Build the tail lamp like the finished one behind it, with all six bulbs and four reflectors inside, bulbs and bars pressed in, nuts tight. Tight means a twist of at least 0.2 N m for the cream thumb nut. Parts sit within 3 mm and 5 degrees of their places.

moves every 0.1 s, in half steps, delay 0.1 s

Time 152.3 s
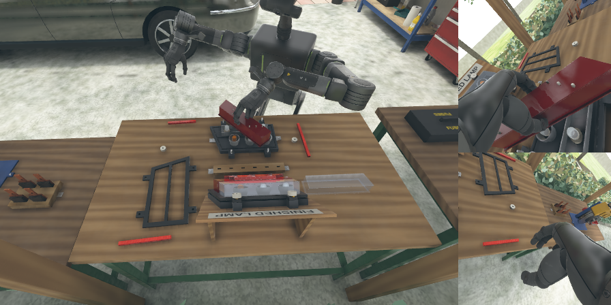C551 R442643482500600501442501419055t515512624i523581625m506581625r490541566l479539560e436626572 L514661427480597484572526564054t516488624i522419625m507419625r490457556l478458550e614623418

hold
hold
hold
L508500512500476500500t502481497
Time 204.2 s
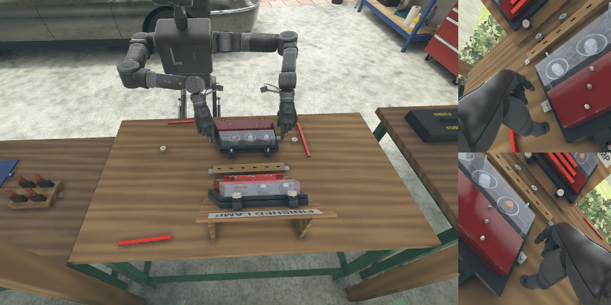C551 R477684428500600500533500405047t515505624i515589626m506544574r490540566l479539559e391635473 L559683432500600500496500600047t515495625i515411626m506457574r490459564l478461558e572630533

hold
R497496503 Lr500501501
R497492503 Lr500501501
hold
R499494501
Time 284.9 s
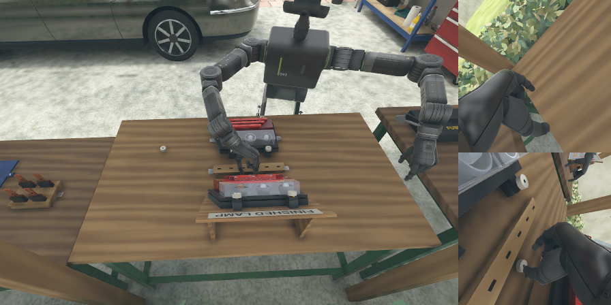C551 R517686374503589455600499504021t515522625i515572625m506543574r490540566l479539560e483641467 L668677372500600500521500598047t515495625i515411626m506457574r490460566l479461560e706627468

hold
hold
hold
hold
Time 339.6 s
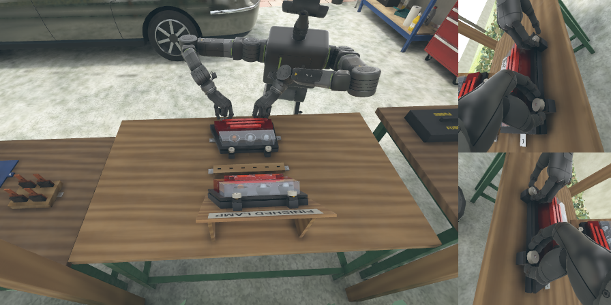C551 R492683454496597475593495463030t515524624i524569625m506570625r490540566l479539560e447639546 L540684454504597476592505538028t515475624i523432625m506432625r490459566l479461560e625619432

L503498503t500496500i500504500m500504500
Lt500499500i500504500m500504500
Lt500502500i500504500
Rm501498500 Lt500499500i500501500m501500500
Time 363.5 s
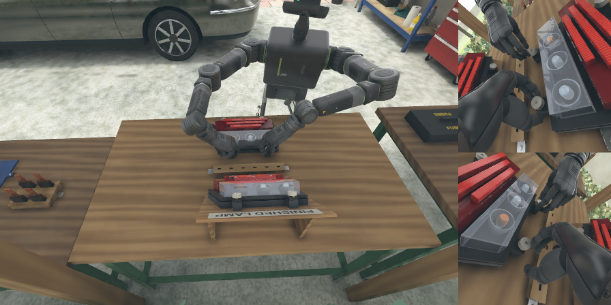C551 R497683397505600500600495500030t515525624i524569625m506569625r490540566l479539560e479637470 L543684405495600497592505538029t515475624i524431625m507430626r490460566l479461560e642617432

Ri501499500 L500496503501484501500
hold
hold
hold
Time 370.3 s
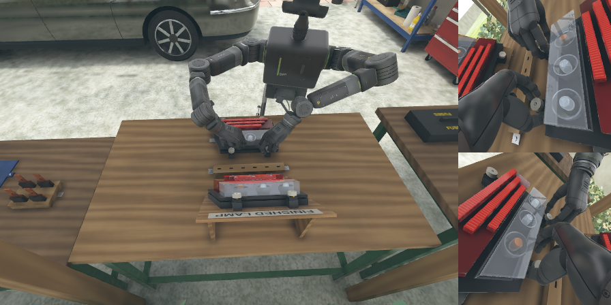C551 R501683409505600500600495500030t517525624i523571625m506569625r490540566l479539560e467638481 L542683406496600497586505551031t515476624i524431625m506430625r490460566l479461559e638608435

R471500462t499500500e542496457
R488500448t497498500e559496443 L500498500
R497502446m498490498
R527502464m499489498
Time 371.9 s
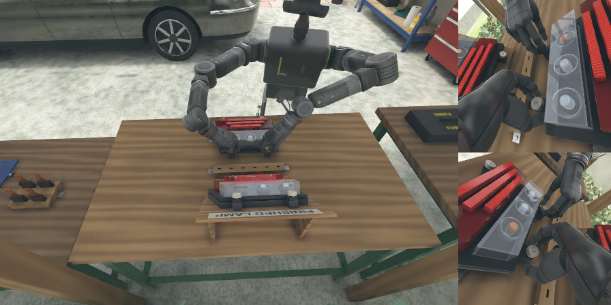C551 R498683400506600500600494501034t516525624i526578626m506571625r490540566l479539560e477638472 L543683405495600497586505551031t515476624i524431625m506430625r490460566l479461559e637609435

R558502493i497488499m500497499e506494495
R554496524m500501500
R529494544i500499500
R509494554t501500500i501502500
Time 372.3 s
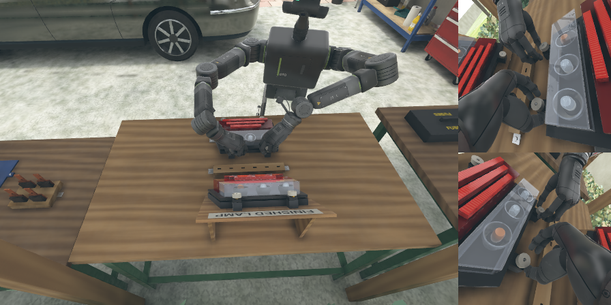C551 R506684402504600500600496501032t508521624i523567625m506568625r490540566l479539560e473637475 L542684405496600497586505551031t515476624i524431625m506430625r490460566l479461559e637608435

R500496557t508504500
R473496538t512510500
R444498510t509512499
R446498482
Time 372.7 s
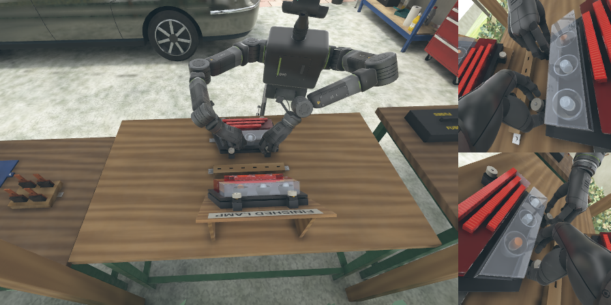C551 R501683408505600500600495501030t516525624i524571625m506569625r490540566l479539560e467638481 L542683405496600497586505551031t515476624i524431625m506430625r490460566l479461559e638608435

R471500465t500501500
R488500448t497498500i500499500
R498502445m498489498
R529502463m499489497e543492464
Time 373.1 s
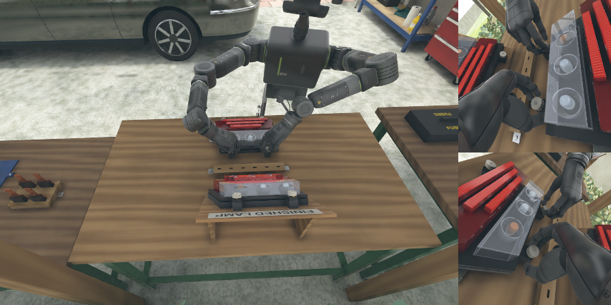C551 R498683401506600500600494501035t515525624i526578626m506571625r490540566l479539560e477638472 L543683405495600497586505551031t515476624i524431625m506430625r490460566l479461559e638609435

R558500493i497488499m500496500
R555496525m500501500
R529494544i500499500
R509496554i500502500m500502500
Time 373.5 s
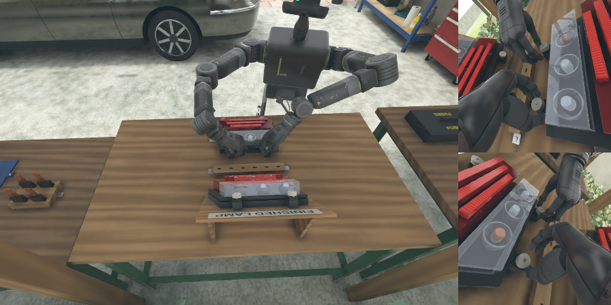C551 R506684402504600500600496501032t507521624i523567625m506568625r490540566l479539560e473637475 L542684405496600497586505551031t515476624i524431625m506430625r490460566l479461559e637608435

R500496557t509504501
R470496541t516508501
R443496517t522513501
R447496483t510508499e519498480
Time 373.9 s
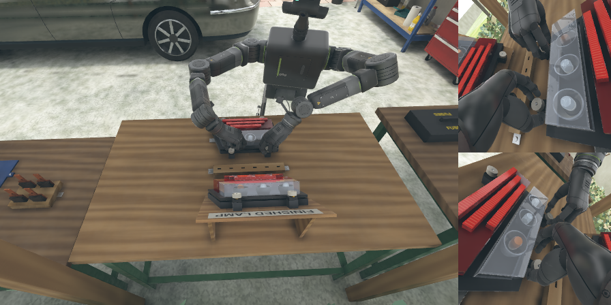C551 R501683408505600500600495501030t515525624i523570625m506569625r490540566l479539560e467638481 L542683405496600497586505551031t515476624i524431625m506430625r490460566l479461559e638608435

R472500463t503502500
R490502447t496498500
R493502442m498489498
R495502453i498498500m498486497
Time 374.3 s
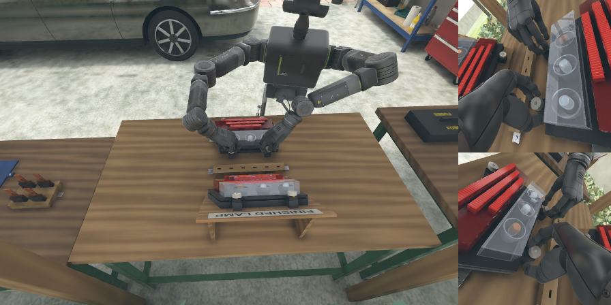C551 R497683403506600502600494503037t516525624i529577626m507578627r490540566l479539560e476638473 L542683406496600497586505551031t515476624i524431625m506430625r490460566l479461559e637609435

Ri494491499m499486497
Ri494485498m500496499
R496496501i497486498m500502501
Ri498488498
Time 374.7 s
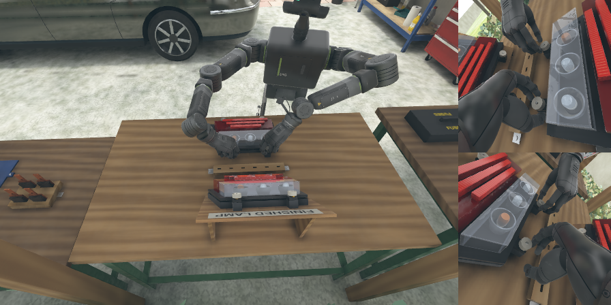C551 R497684397505600501600495501028t516525624i523570625m506566624r490540566l479539560e479638470 L542684405496600497586505551031t515476624i524431625m506430625r490460566l479461559e638609435

R519494509
R555496510m500501500
R567498520m500501500
R548496535i501503500e469498525
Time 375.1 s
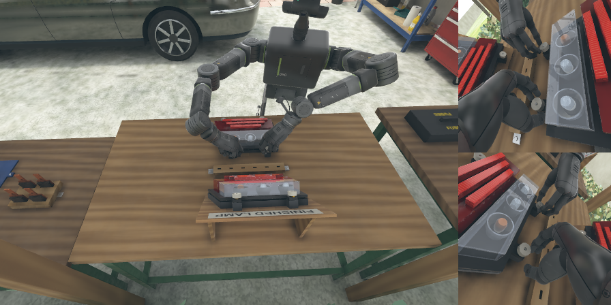C551 R505684399505600500600495501026t515525624i522562624m506569625r490540566l479539560e477638472 L542684405496600497586505551031t515476624i524431625m506430625r490460566l479461559e637608435

R516498547i502506501e457496539
R507498556i502506501e454498545
R486498550t511505501i501505501e463502536
R452498533t520508502e481504520
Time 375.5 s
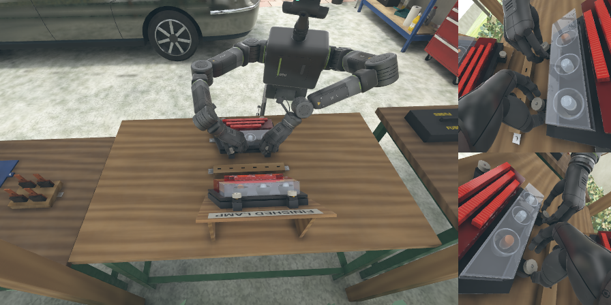C551 R505684406505600499600495501036t495518622i524568625m506569625r490540566l479539560e468637479 L542684405496600498586505551031t515476624i524431625m506430625r490460566l479461559e638608435

R440496509t524511502e503504497
R460496474t509506499e530502470
R484502455t504500500
R493502442t498497500m499491498
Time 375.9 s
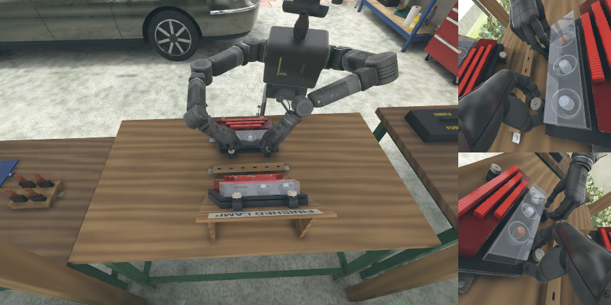C551 R498684405506600501600494502033t519527624i524570625m508580627r490540566l479539560e472637477 L542683406496600497586505551031t515476624i524431625m506430625r490460566l479461559e637608435

R504500448t496497500m499487497
R524500464i496493499m499487496
R530500497499498501500t498499500i496487499m500495499
R522496534500488500500m500501500
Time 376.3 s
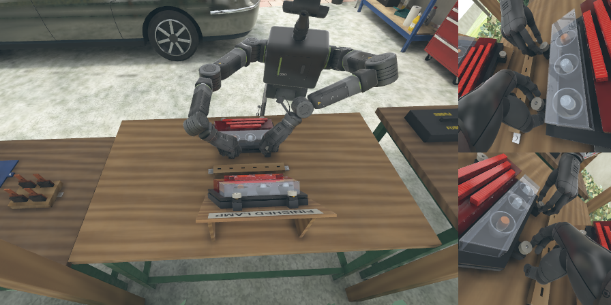C551 R501685398505600501600495502028t515525624i524570625m506566624r490540566l479539560e478638470 L542684405496600498586505551031t515476624i524431625m506430625r490460566l479461559e637609435

R508492544500480500500i500499500m500503501
R503492527500478500500m500503501
R504496507500482500500i500502500
R504498499500490500500
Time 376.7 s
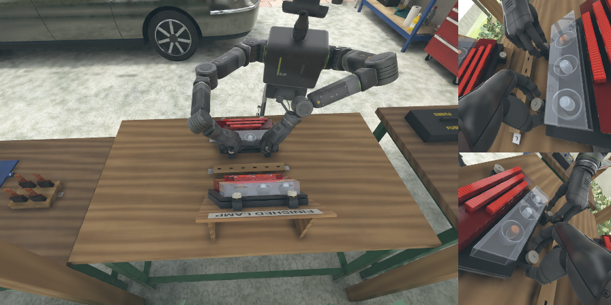C551 R502683404505600501599495515029t515524624i523568625m506569625r490540566l479539560e477638472 L542683405496600497586505551031t515476624i524431625m506430625r490460566l479461559e637608435

Ri500501500
hold
hold
hold
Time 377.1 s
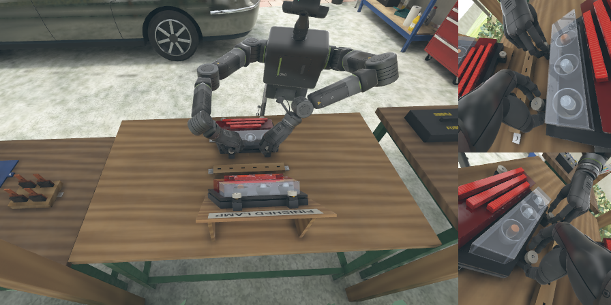C551 R502684404505600501598495517030t515524624i523569625m506569625r490540566l479539560e477638472 L542684405496600497586505551031t515476624i524431625m506430625r490460566l479461559e638608435

Rt500502500i500498500m500497500
Rt500504500i500496500m500495500
R503498503t500504500i500496500
Rt500504500i500495500m500495500
Rt500504500i500495500m500495500
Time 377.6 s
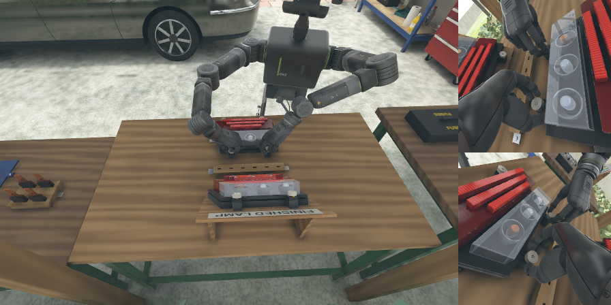C551 R502684404505600501598495517022t515528624i523566625m506565625r490540566l479539560e477638472 L542684405496600497586505551031t515476624i524431625m506430625r490460566l479461559e637608435

Rt500499500i500495500m500499500
Rt500506498i500497499m500497498
Rt502521493i499491496m500490495r500501498l500501498
Rt503528489i498488495m499487494r500500497l501500497
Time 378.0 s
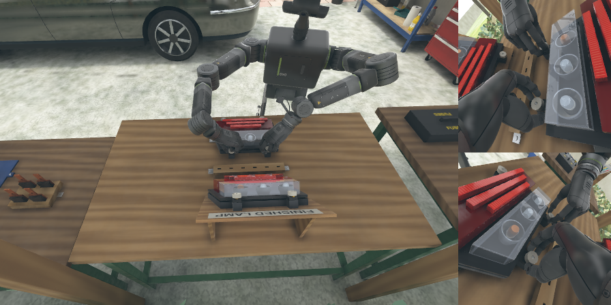C551 R502684404505600501598495517018t515529624i524563625m506562625r490540565l479539559e477638472 L542684405496600497586505551031t515476624i524431625m506430625r490460566l479461559e638608435

Rt503526490
Rt503525491r500500497l501501497
Ri498488496r500500497l501500497
R504496502500504500500
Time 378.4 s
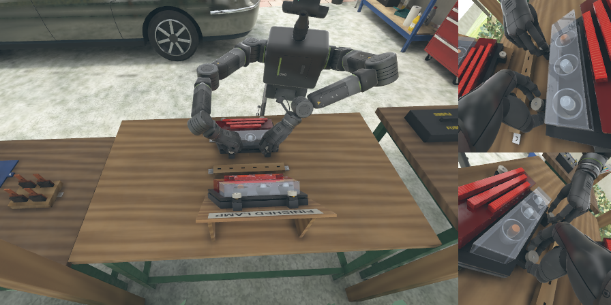C551 R501684404505600501598495517016t515531624i524562625m505562625r491540561l479540555e477638472 L542684405496600497586505551031t515476624i524431625m506430625r490460566l479461559e637608435

R503496503500520500500r500500497l500500498e479494516
R501496504500540500500
R500496506500552500500t504528488i497486495m500487494r499501497l500500498
R500496506500554500500t507532486i497485494m500484493l500501498
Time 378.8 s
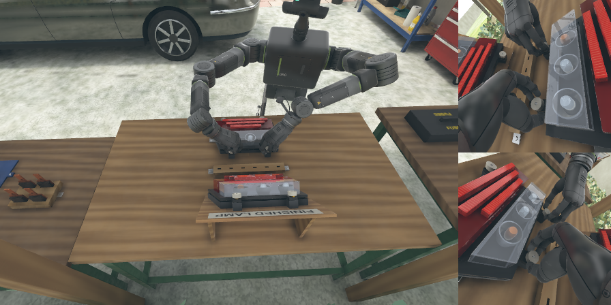C551 R501684404505600500600495495016t511531623i524562625m505562625r490540559l479540553e470637478 L542684405496600497586505551031t515476624i524431625m506430625r490460566l479461559e638608435

R500496506499554501500t510535484i496483493m500482491
R500496506499554501500m500481491r500501499
R501496507499554499500t514534484i497484494l500501499e464486549
R501496507499552499500t517534484m499480490r500501499
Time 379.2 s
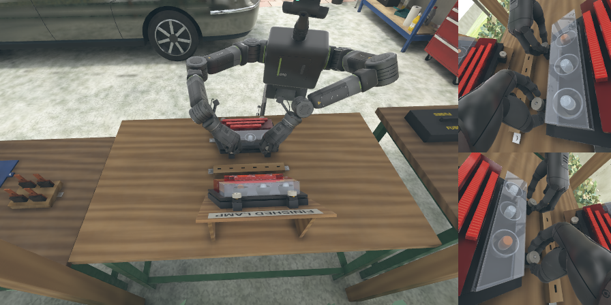C551 R502684405505600498592495460014t505532622i523559624m506564625r490541557l479541552e462636488 L542684405496600497586505551031t515476624i524431625m506430625r490460566l479461559e638609435

R500496506500536500500
Rt521534484m499478489r500501499
hold
Rt523534484r500501499
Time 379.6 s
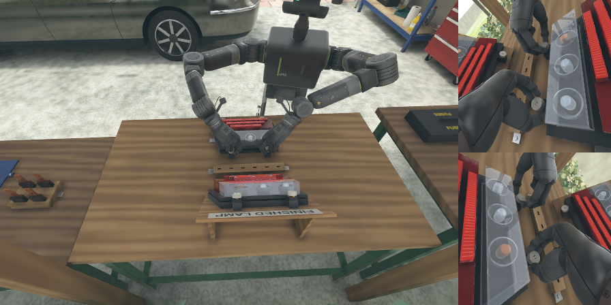C551 R502684404505600497584494446013t505533622i525559624m512564625r490542556l478541551e459635492 L542684405496600497586505551031t515476624i524431625m506430625r490460566l479461559e638608435

Rt522534483m493477488
Rt512518494i497493497m495488495
Rt499500500i499500500m500499500
Rt499499500i500501500m500501500
Rt501498500i500501500m501501500
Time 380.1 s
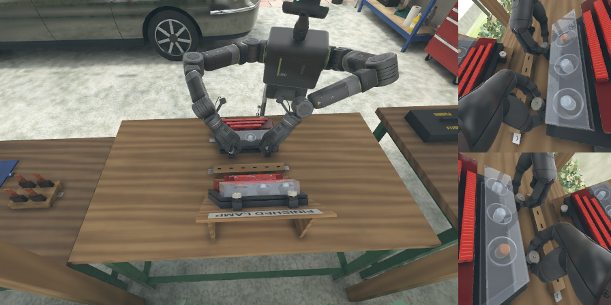C551 R502684405505600497584494446016t504532622i524561625m511566626r490543556l478541551e459635492 L542684405496600497586505551031t515476624i524431625m506430625r490460566l479461559e638608435

Rt502498500i500501500m501500499
Rt501497500i500502500m501500499
Rt504493501i500507500m499503499r500499502l500500502
Rt506494501i499508500m497503499r500498506l500499503
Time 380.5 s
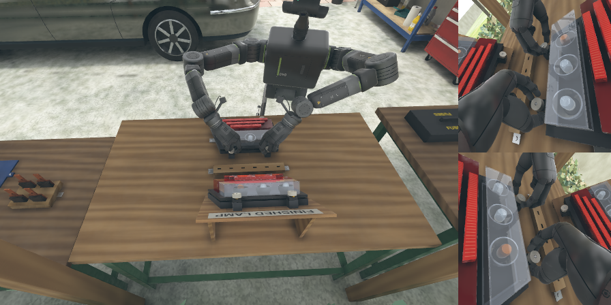C551 R502684405505600497584495446022t505529622i525563625m513569626r490543556l478541551e459634492 L542684405496600497586505551031t515476624i524431625m506430625r490460566l479461559e637608435

Rt507496501m494502499r500499504l501498506
Rt506499501i499502500m496500500r500499507
R501498501500488500500m497498500l500500503
R500498500500466500500r500499505l500500502
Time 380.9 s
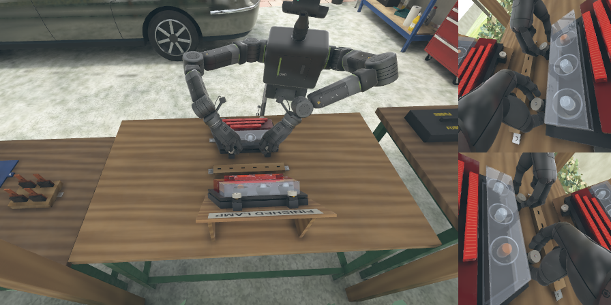C551 R501684405504600498584495446031t513524624i524570625m507571625r490541562l479539557e459635492 L542684405496600497586505551031t515476624i524431625m506430625r490460566l479461559e638609435

R501498499499444501500t502500500l500500502
R502498496499426501500
R503498494500418500500t501500501e573506414
R506498495501412501500
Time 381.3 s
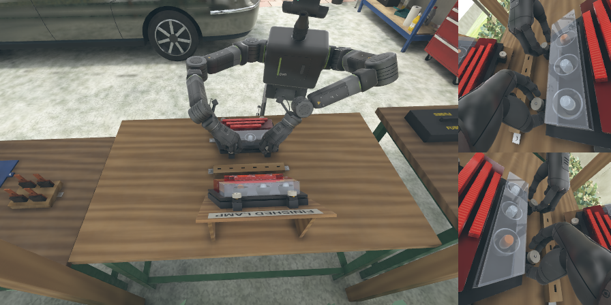C551 R501684405505600499599495484030t515524624i524570625m506570625r490540566l479540559e469637479 L542684405496600497586505551031t515476624i524431625m506430625r490460566l479461559e638609435

R507496496501430501500
R506496500500462500500
hold
Rt500500499
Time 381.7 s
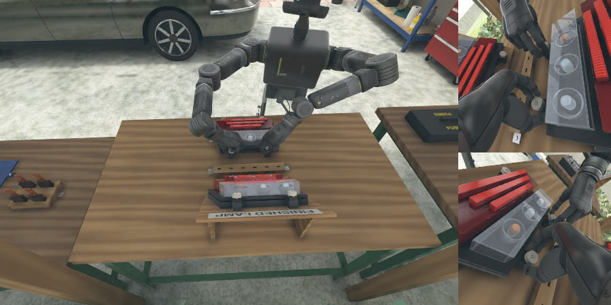C551 R502684404505600501597494523030t515525625i524570625m506570625r490540566l479540559e479637470 L542684405496600497586505551031t515476624i524431625m506430625r490460566l479461559e638608435

hold
L501498501500504500500
L501500501500524500500
L503500503500548500500e529576476
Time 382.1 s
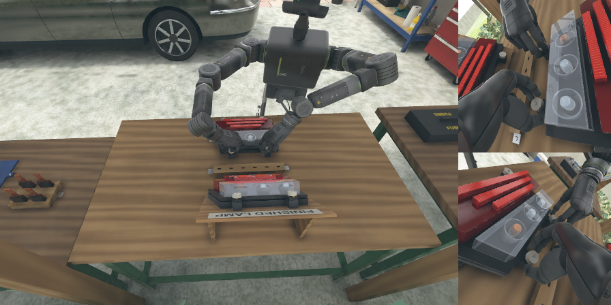C551 R501684404505600501597495523030t515525624i524570625m506570625r490540566l479540559e479637470 L542684405496600497587505549031t515476624i524431625m506430625r490460566l479461559e638610434

L504502516500564500500
L504500531501568501500
L514498530499550501500
L529496523
